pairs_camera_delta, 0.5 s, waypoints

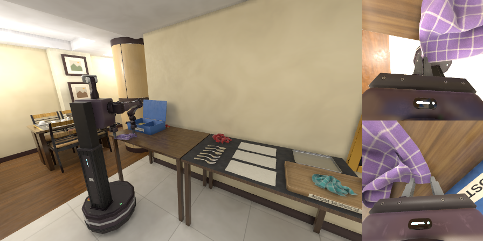R -647 172 1873, -1 97 26, -12 -26 96, 40. L -821 203 1704, 6 95 31, 88 10 -47, 3. Base. Camera 656, -3 -96 -26

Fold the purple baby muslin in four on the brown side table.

R: position x=+0 y=+2 z=+0 rotation rx=-0.1 ry=+0.0 rz=+0.0 grip=-6 | L: position x=+0 y=+0 z=+0 grip=+2 | base forward=+0 left=+0 turn_left=+0.0
